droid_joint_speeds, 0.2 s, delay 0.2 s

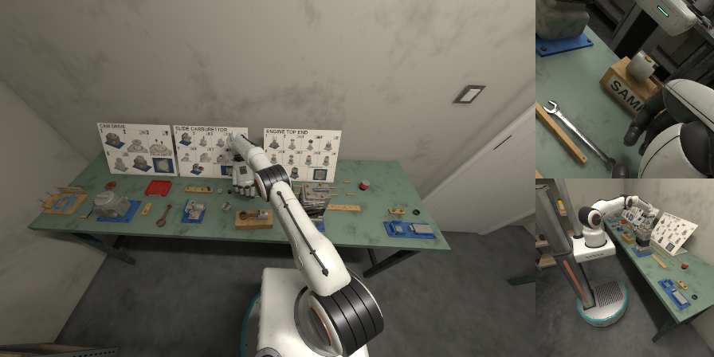R joints -28 77 34 -45 138 138, 591 289 833, -5 -2 -100, -96 -28 5, 13, tips 25 42 155, 25 92 157, 9 62 105, -14 57 94, -30 55 84. Torso joints 569. Base. Head 3 49. Camera 20 162 1632, 65 3 -76, 5 -100 0

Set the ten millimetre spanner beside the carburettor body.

[0.00, 0.10, -0.08, 0.03, -0.04, 0.02, 0.91, 0.000, 0.000, 0.000, 0.000, 0.000, 0.000, 0.000, 0.000, 0.000, 0.000, 0.000, 0.000, 0.000, 0.000, 0.000, 0.000, 0.000, 0.000, 0.00, 0.00, 0.00]
